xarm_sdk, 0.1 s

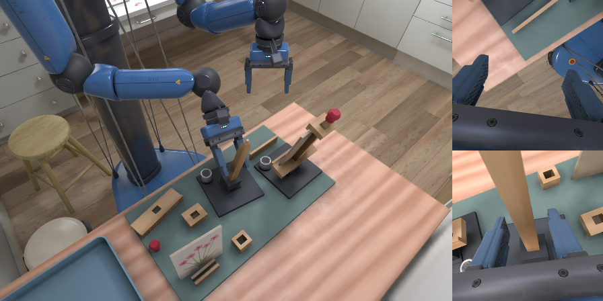R 508 -92 942, 64 -33 -69, -44 -90 2, 50. L 455 142 1020, 11 -3 -99, -86 -50 -8, 94. Base. Camera 742 -450 1542, -37 51 -78, 81 59 0
right.set_servo_cartesian([507.6, -91.8, 941.7, 178.3, -46.6, -25.1])
right.set_gripper_position(452)
left.set_servo_cartesian([454.6, 142.2, 1020.2, -175.5, -4.9, -60.1])
left.set_gripper_position(850)
base.move(0.0, 0.0, 0.0)

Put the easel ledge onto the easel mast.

right.set_servo_cartesian([504.2, -89.4, 946.2, 178.5, -46.3, -25.2])
left.set_servo_cartesian([454.6, 142.1, 1020.1, -175.5, -4.8, -60.1])
